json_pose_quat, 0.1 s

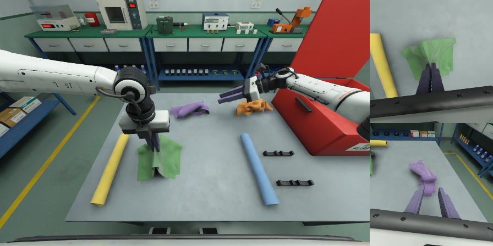R 668 -190 911, 28 77 -57, 94 -35 0, 39. L 385 106 898, 0 -2 -100, 4 -100 2, 3. Base. Head 0 48. Camera 149 0 1299, 67 0 -74, 0 -100 0
{"right": {"position": [0.668, -0.190, 0.911], "rotation": [0.264, -0.727, -0.507, -0.379], "gripper": 0.039}, "left": {"position": [0.385, 0.106, 0.898], "rotation": [0.012, 1.000, 0.018, 0.000], "gripper": 0.003}, "base": [0.000, 0.000, 0.000], "head": [-0.002, 0.839]}

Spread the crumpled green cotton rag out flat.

{"right": {"position": [0.668, -0.189, 0.911]}, "left": {"position": [0.385, 0.103, 0.918], "rotation": [0.016, 1.000, 0.018, -0.001], "gripper": 0.000}}
